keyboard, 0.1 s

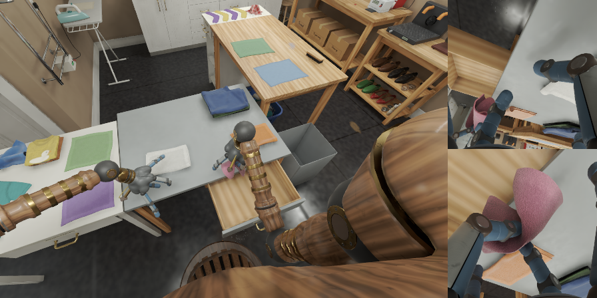R 64 813 473, -5 99 13, -35 -14 93, 2, tips 0 -13 175, 116 0 177, -11 9 175, -116 0 177. L -304 865 365, 47 87 17, -88 47 5, 50, tips 0 35 179, 143 0 160, 0 -35 179, -146 0 157. Base. Head -20 56. Camera 1764, 0 83 56, 100 0 0

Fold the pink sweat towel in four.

R> x2
